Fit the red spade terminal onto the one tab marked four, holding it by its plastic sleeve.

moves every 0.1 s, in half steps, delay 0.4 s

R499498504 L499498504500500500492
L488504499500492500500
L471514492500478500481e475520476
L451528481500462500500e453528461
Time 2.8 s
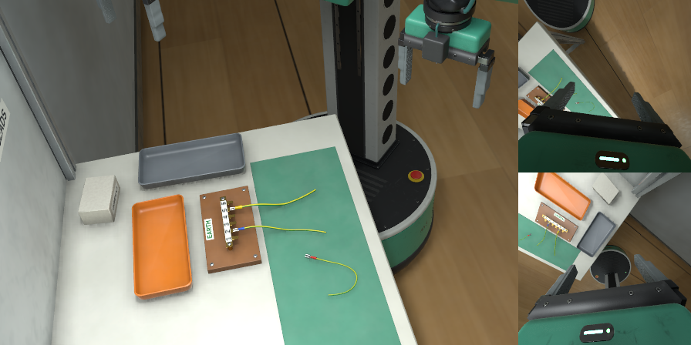C546 R425648487500600500419501559110e378629560 L547667448500600500580500440110e626651478

L433538471500448500484e444528455
L419546466500438500500e435522451
L414548465498432500484e433506452
L411548466498430500500e432498454
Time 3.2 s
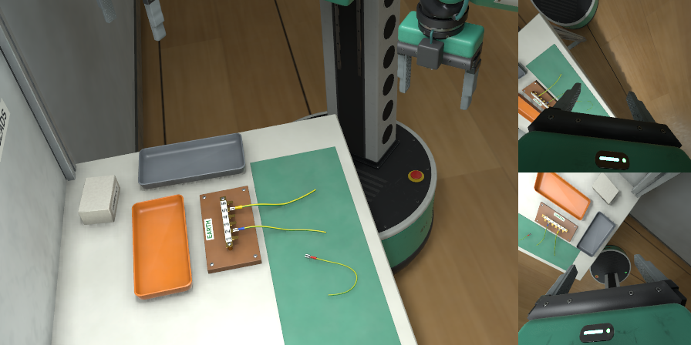C546 R425648487500600500419500559110e378629560 L542670446500600501588500453088e621654474

L412548464498430502485e429502458
L414550465498430502500
L414552463498430502484
L414554463500430500500
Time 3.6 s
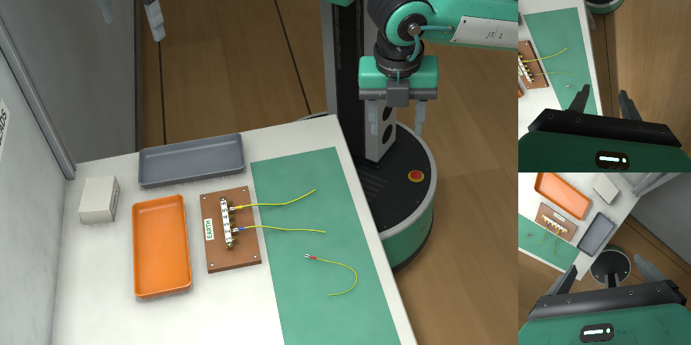C546 R425648487500600500419500559110e378629560 L522681437501600501600499504046e608656465

L414556463500430500500
L418558463498432502500
L422562464498432502500
L438568466498434502500
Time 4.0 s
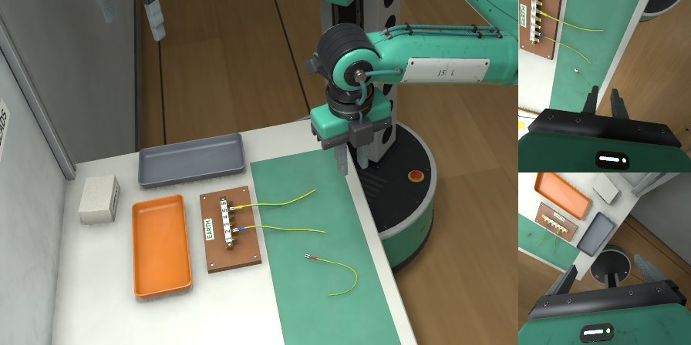C546 R425648487500600500419500559110e378629560 L506691430501600501589499546024e592661457

L459572471498442500497
L487568477498460500500e479522502
L509558486498482502500e505520507
L520542492498494502500e515514507
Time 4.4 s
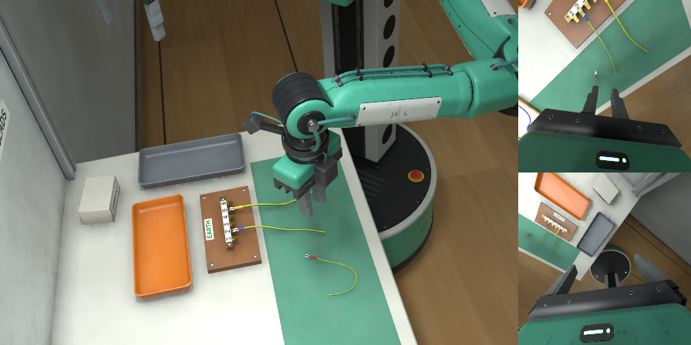C546 R425648487500600500419500559110e378629560 L490704422500600501557499582024e576669454

L519530498
L510516500
hold
hold
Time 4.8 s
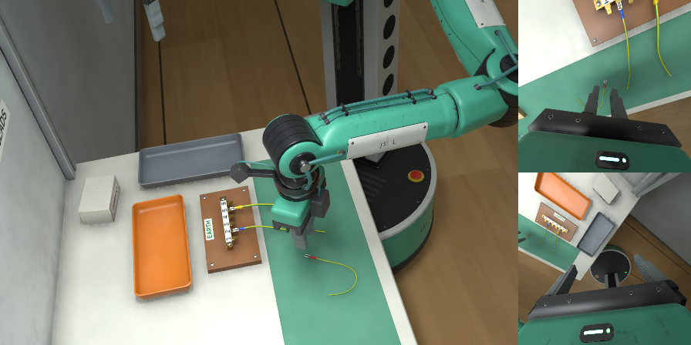C546 R425648487500600500419500559110e378628560 L491718418500600500541500591021e576673455

hold
hold
hold
hold
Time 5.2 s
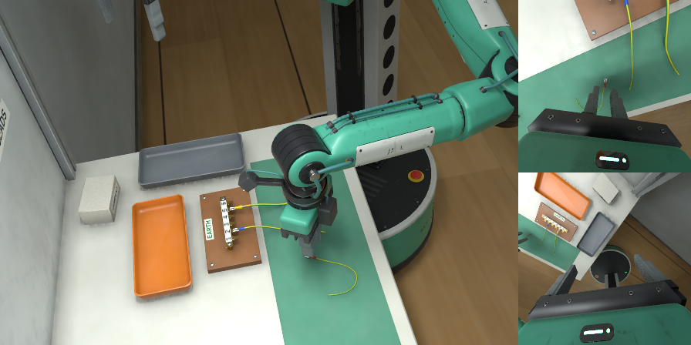C546 R425648487500600500419500559110e378629560 L492719418500600500541500591021e577673455

L499496504
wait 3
L500496502500500500495
L499498504
L497500503
L495502505
L495502503
L495504503500498500500
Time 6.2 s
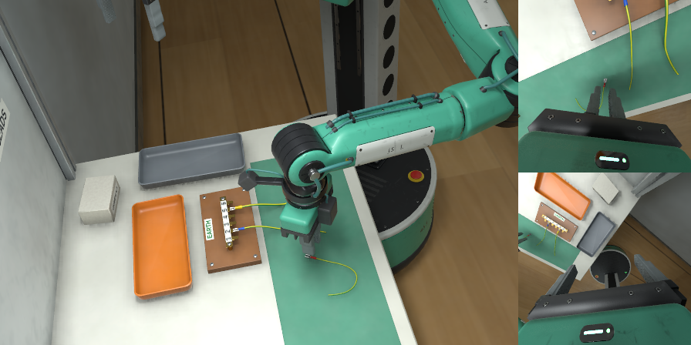C546 R425648487500600500419500559110e378629560 L492719418500600500541500591016e577673455

L495502503
L495502505
L497502505
L499504504
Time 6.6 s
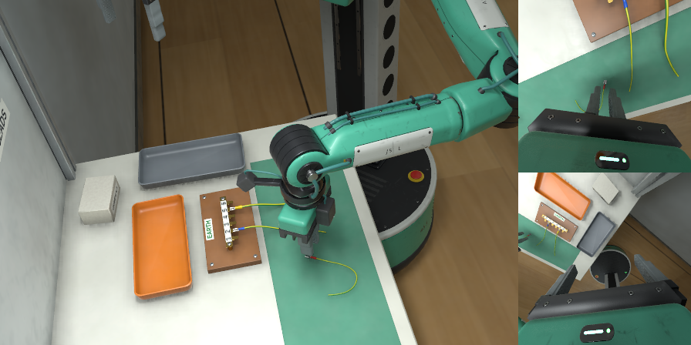C546 R425648487500600500419500559110e378629560 L491720418500600500540500592016e576674455

L502506500
L504506501
L506506501
L506506501
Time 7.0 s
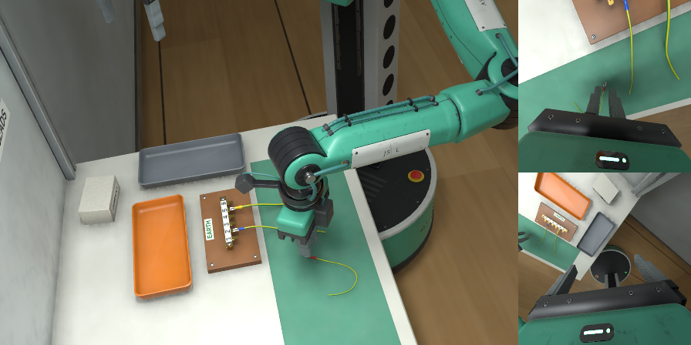C546 R425648487500600500419500559110e378629560 L490721419500600500540500592016e576674455

L506508501
L506508501
L506508501
L506506501
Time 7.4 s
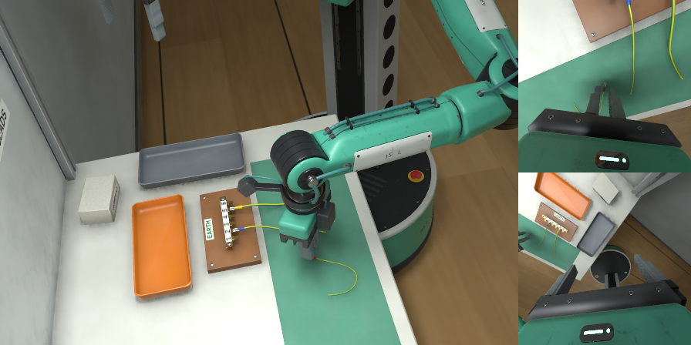C546 R425648487500600500419500559110e378629560 L491723418500600500540500592016e576675456

L506506501
L504506501
L504508501
L506508501
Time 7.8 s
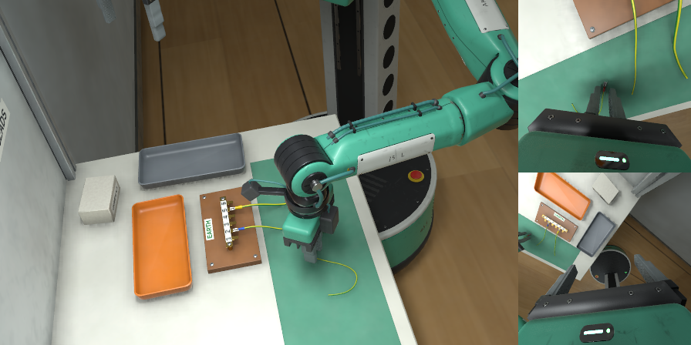C546 R425648487500600500419500559110e378629560 L492725418500600500540500592016e577676456

L506506501
L506506501
L500498502
hold
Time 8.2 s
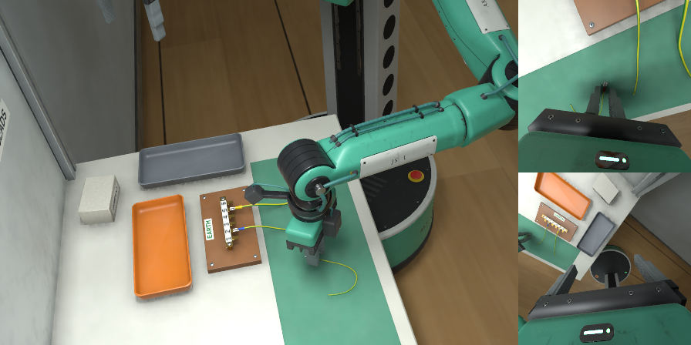C546 R425648487500600500419500559110e378629560 L493727418500600500540500592016e578676457

hold
hold
hold
hold
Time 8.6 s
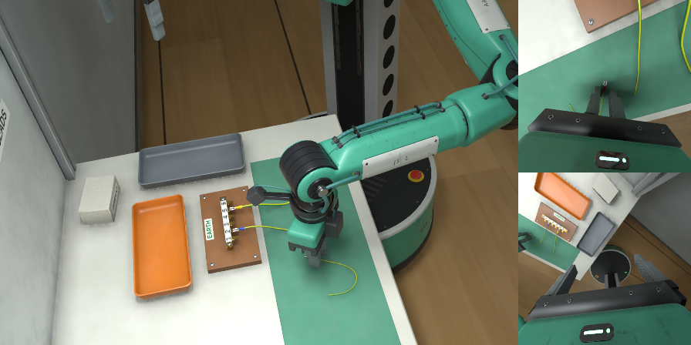C546 R425648487500600500419500559110e378629560 L493727418500600500540500592016e578676457

L500498502500500500492
hold
L500498502500498500489
hold
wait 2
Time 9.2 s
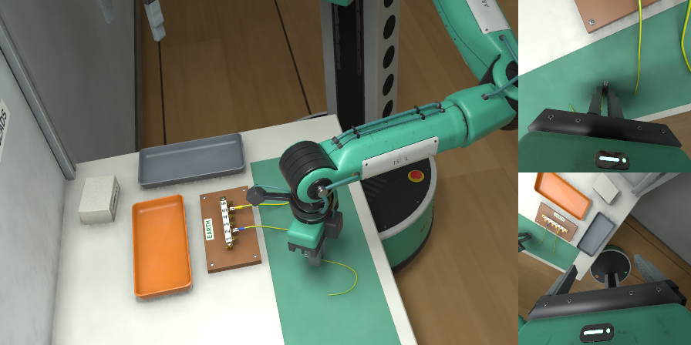C546 R425648487500600500419500559110e378629560 L493727418500600500540500592007e578676457

L500496502
R499500504e500500498 L500490502e494494499
Re498496500 L500480502e494484499
Re496490501 L500470502e494474499
Re496488501 L499464504e494468499
Re496488501 L499462504e494466499
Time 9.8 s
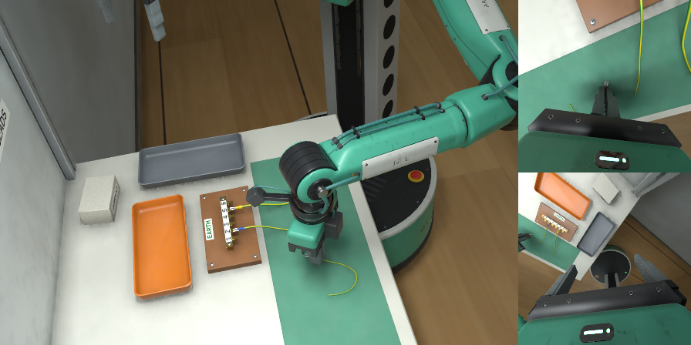C546 R425648487500600500419500559110e378628560 L493727417500600501539499592003e578676457

Re496488501 L500460502e494466499
Re496486501 L500458502e494466499
Re496486501 L502460502e494466499
R501498504e496486501 L502464502e494466501
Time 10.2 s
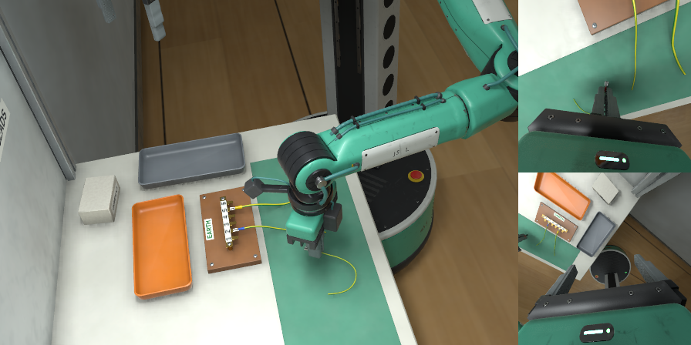C546 R425648487500600500419500559110e377626561 L493720418500600500539500592003e578670457

Re498486502 L500470502e494468501
L499476504e492476498
L499488504
L500494502
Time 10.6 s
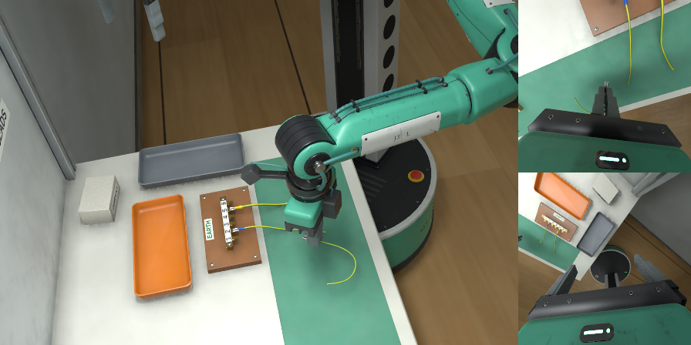C546 R425648487500600500419500559110e376622562 L494713417500600500539500592003e578662457

hold
hold
hold
L488498516498488500500
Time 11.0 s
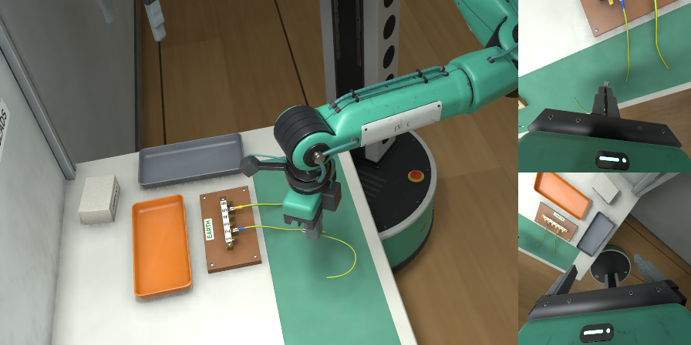C546 R425648487500600500419500559110e375621562 L493710417500600500539500592003e578659457

L475500529498476500500
L465502537500468500500
L463502537500466500500
L463502539500466500500
L465502539500466500500
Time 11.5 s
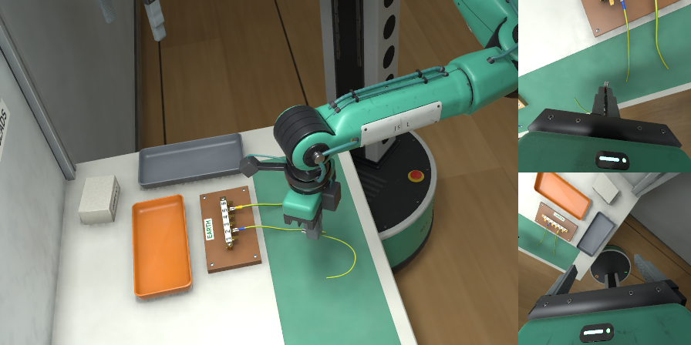C546 R425648487500600500419500559110e375621562 L492710419500600500534500594003e577660457

L465504539500464500500
L463504539498466500500
L463502537498474500500e449572528
L468502532500480500500e435616553
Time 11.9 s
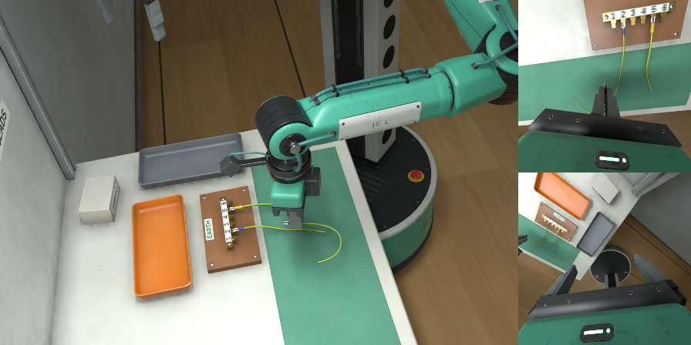C546 R425648487500600500419500559110e375621562 L484711426500600500510500599003e572664457

L475508531502482498500e426624568
L469514536500484498500e422600565
L460520542498486498500e421580562
L459526536498498498500e439552546
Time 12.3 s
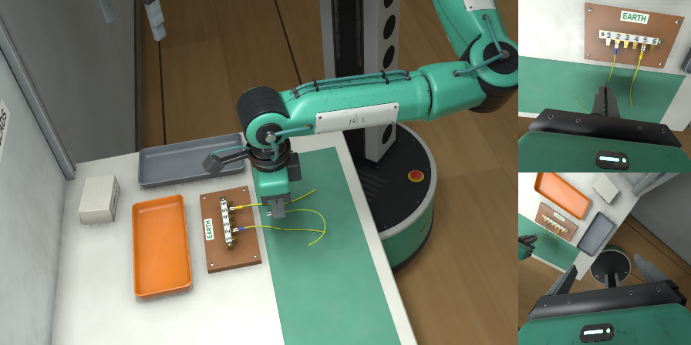C546 R425648487500600500419500559110e375621562 L477712434500600500489500599003e563677462

L467532521498510500500
L480532508498512500500
L489526502500508500500
L496512501
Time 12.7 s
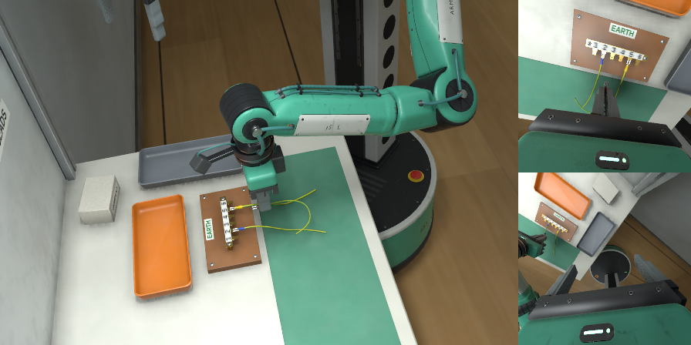C546 R425648487500600500419500559110e376621562 L470715441500600500478500597003e549694475

L500504502500502502500
hold
hold
hold
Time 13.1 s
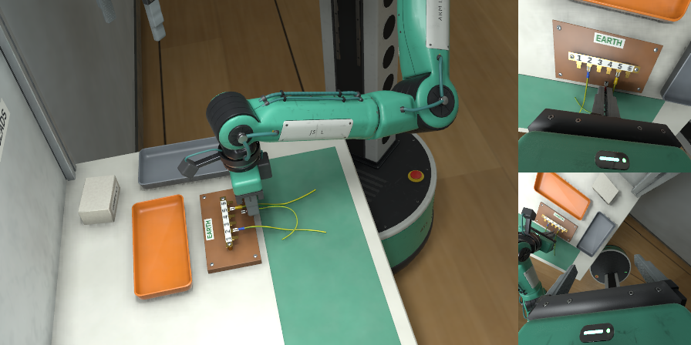C546 R425648487500600500419500559110e375621562 L466721442501600500484500599003e547695476

L500498502
hold
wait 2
L500496502
L496494499500502500500
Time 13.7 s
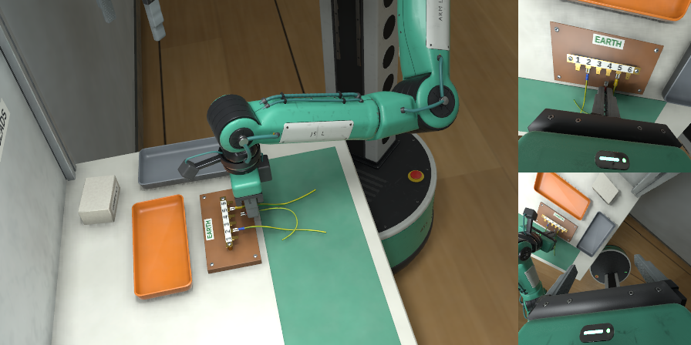C546 R425648487500600500419500559110e375621562 L466722442500600500485500599003e548696476

L494496499
L492496500
L491498502
L494496501
L494498501
L494498501
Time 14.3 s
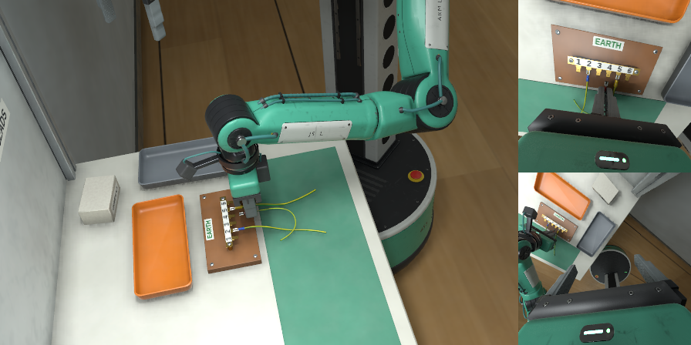C546 R425648487500600500419500559110e375621562 L465722441500600500486500599003e546695476

L493498503
L491498502500500502500
hold
hold
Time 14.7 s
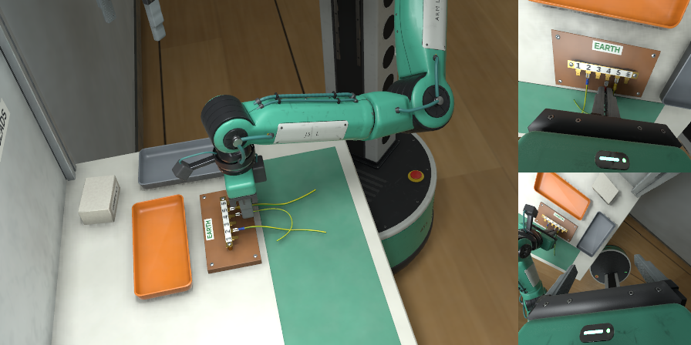C546 R425648487500600500419500559110e375621562 L463721441500600500486500599003e545695476

hold
L491498502499500504500
L487496501
L483496502499500506500
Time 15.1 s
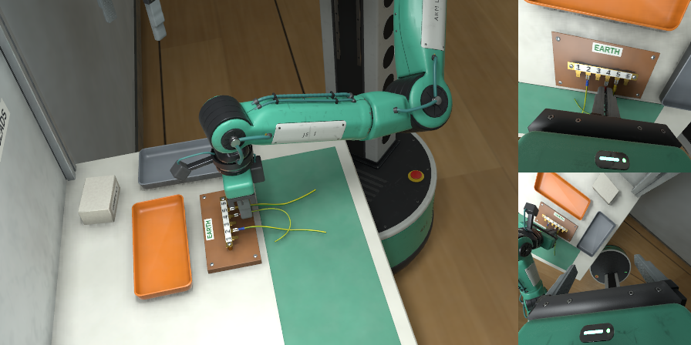C546 R425648487500600500419500559110e376621562 L463721441500600500486500599003e544695476

L479496502
L477496503
L477496503499500506500
L475496503
L475496503
L473496502
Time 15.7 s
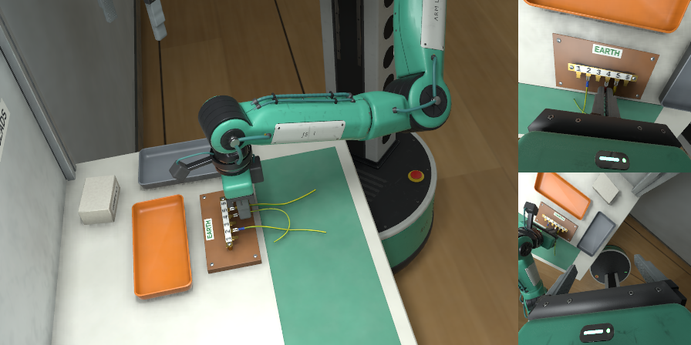C546 R425648487500600500419500559110e376621562 L462721441500600500485500599004e543694476

L471496502
L469496501498502510500
hold
hold
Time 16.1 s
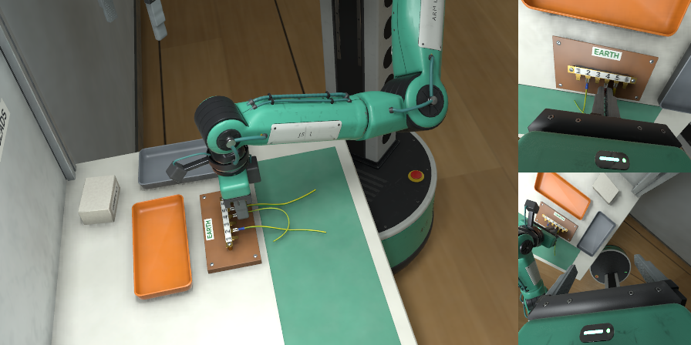C546 R425647487500600500419500559110e375621562 L461721441501600500485500599003e542694476

hold
L483496502498500508500
L491496502499500506500
L497496503500502502500
L502496502
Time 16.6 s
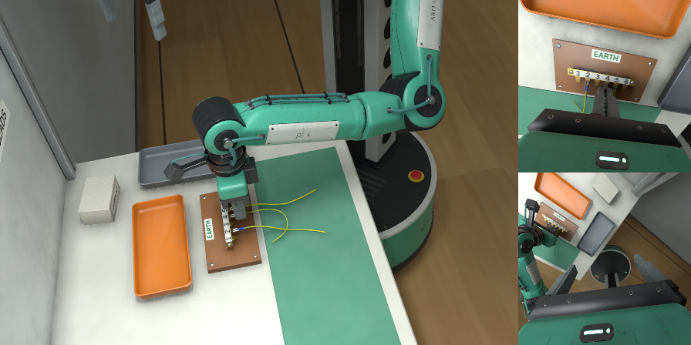C546 R425648487500600500419500559110e375621562 L460721441501600500485500599003e541694476

L503498505500500502500
L505498503
hold
hold
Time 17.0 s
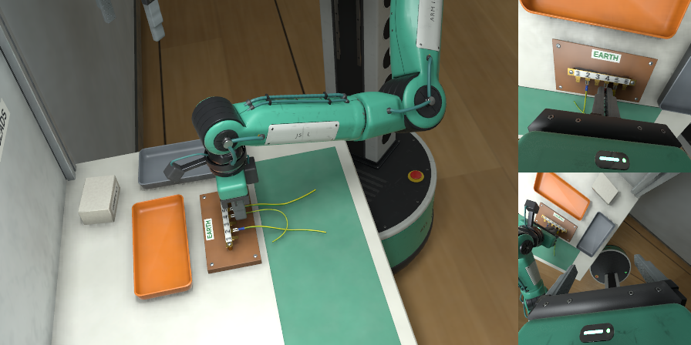C546 R424648487500600500420500559110e375621562 L460721441501600500486500599003e542694475

hold
L504496501500500498510
L504496501500500498505
L501494504
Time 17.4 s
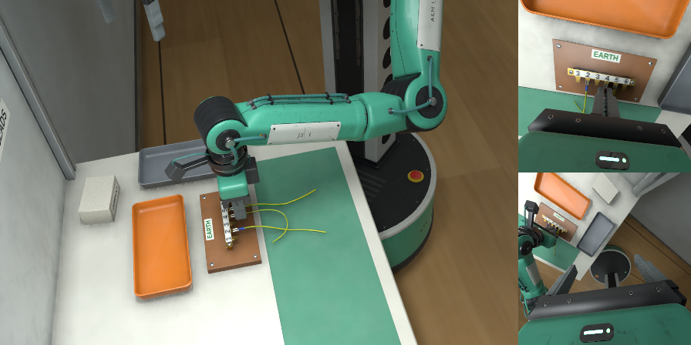C546 R424648487500600500419500559110e375621562 L460721441499600499486501599003e543695476

R499498504 L499480506
L500460502500502498510
L504440501500504500500e494476480
L512430503500508500514e505464468
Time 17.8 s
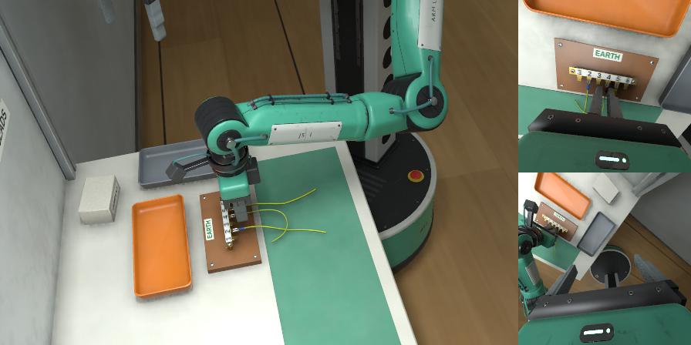C546 R425648487500600500419500559110e376621562 L461721441500600500485500599007e543694476

L518430504500512500500e519454459
L520436504500514500509e524448458
L518448504502512500500e524452464
L515460505502508500500e518462473
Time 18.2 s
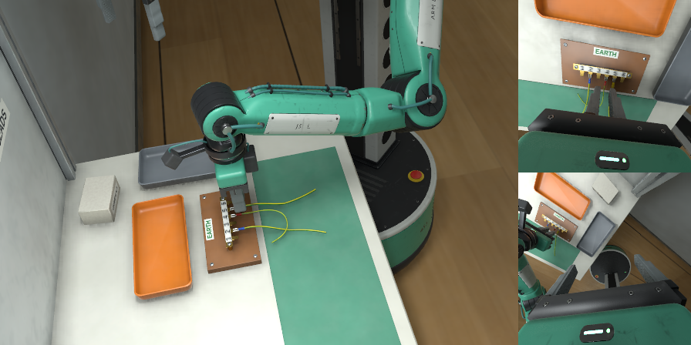C546 R425648487500600500419500559110e375621562 L462709441500600499490501599031e543690472

L509476504e510478484
hold
hold
hold
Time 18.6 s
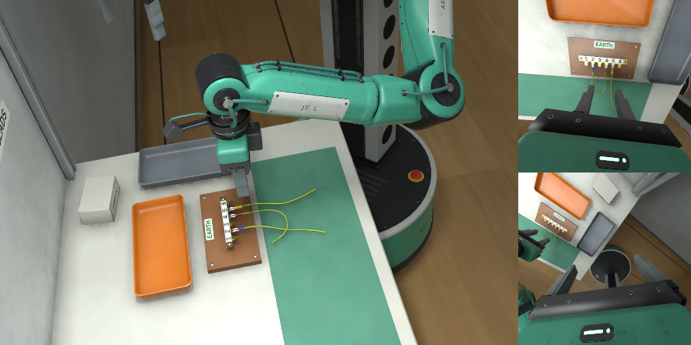C546 R425648487500600500419500559110e375621562 L465700441500600500497500600040e548681465

hold
hold
hold
hold
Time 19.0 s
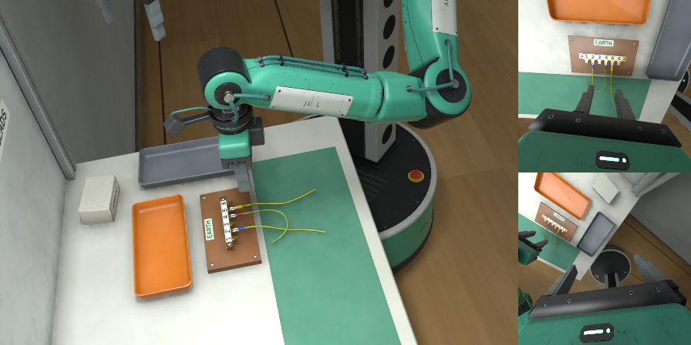C546 R425648487500600500419500559110e376621562 L466699441500600500497500600040e549680464

hold
hold
hold
hold
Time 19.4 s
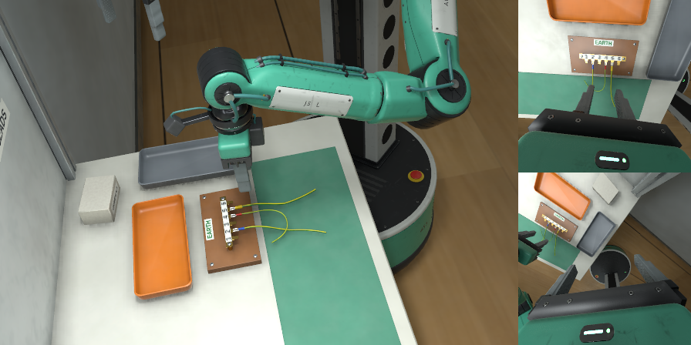C546 R425648487500600500419500559110e376621562 L466699441500600500497500600040e549680464

hold
hold
hold
hold
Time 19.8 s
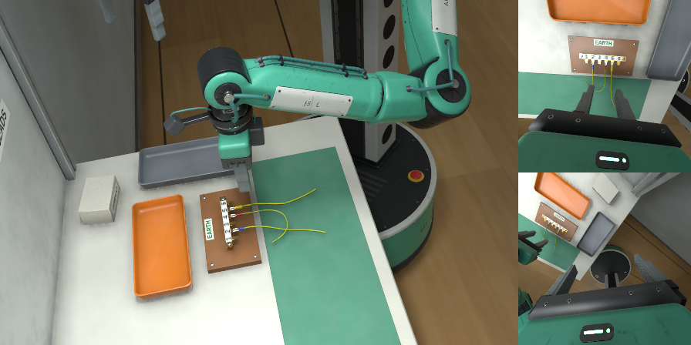C546 R425648487500600500419500559110e376621562 L466699441500600500497500600040e549680464

done
